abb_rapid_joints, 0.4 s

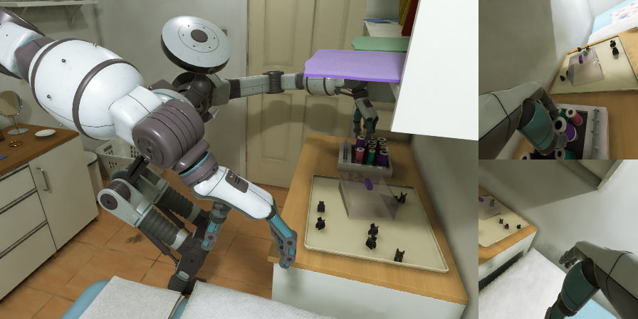R joints 66 138 -46 109 -36 39 153, 472 -684 290, 0 0 -100, 100 0 0, 119, tips 21 -14 152, 30 130 154, 6 130 155. L joints 119 57 -74 91 101 -65 -25, 821 284 134, 1 -1 -100, -57 82 -1, 18, tips 22 -31 153, 23 -83 155, 9 -56 79. Torso joints 279. Base. Camera 551 -1133 701, -18 87 -45, 98 20 0
T_ROB_R: MoveAbsJ [65.8,138.2,-45.7,109.0,-35.7,39.3,153.2], vmax, fine, tool0;
T_ROB_R: g_MoveTo 119.0;
T_ROB_R: Set_thumb [21.3,-13.5,151.9];
T_ROB_R: Set_index [30.0,129.6,153.6];
T_ROB_R: Set_middle [5.7,130.3,154.5];
T_ROB_L: MoveAbsJ [118.9,57.4,-73.7,90.8,101.2,-65.5,-25.1], vmax, fine, tool0;
T_ROB_L: g_MoveTo 18.3;
T_ROB_L: Set_thumb [22.2,-30.6,153.0];
T_ROB_L: Set_index [23.1,-82.9,154.8];
T_ROB_L: Set_middle [9.1,-55.6,78.8];
Set_torso [278.6];
Set_base [0.0,0.0,0.0];

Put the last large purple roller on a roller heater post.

T_ROB_R: MoveAbsJ [65.9,138.2,-45.7,108.9,-35.7,39.4,153.1], vmax, fine, tool0;
T_ROB_L: MoveAbsJ [117.2,57.8,-75.5,91.2,100.8,-62.3,-26.1], vmax, fine, tool0;
T_ROB_L: g_MoveTo 3.0;
T_ROB_L: Set_thumb [22.8,-38.1,151.5];
T_ROB_L: Set_index [23.6,-76.4,153.3];
T_ROB_L: Set_middle [9.1,-55.7,78.8];
Set_torso [277.7];
Set_base [0.0,0.2,0.0];
